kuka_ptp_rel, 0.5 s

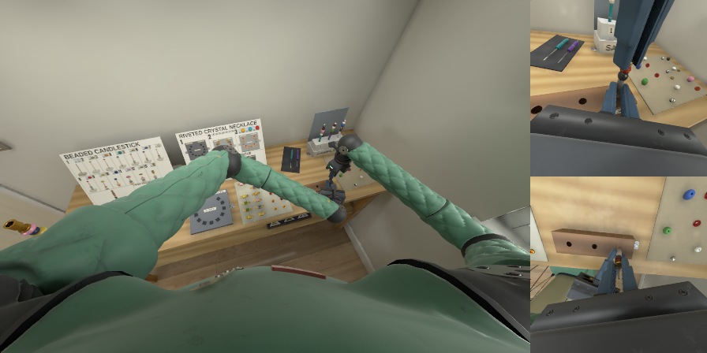R joints 16 50 -32 115 51 -96 7, 612 -357 133, 0 0 -100, 53 -85 0, 12. L joints 60 -9 -120 85 -10 -88 -65, 604 -355 73, 92 -20 -33, -21 -98 0, 10. Torso joints 900. Base. Camera 133 -10 848, 56 -2 -83, -4 -100 0

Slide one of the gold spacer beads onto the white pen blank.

R: PTP_REL {A1 0.00, A2 -0.05, A3 -0.01, A4 -0.08, A5 0.01, A6 0.04, A7 -0.04}
R: GRIP(26.9)
L: GRIP(0.1)
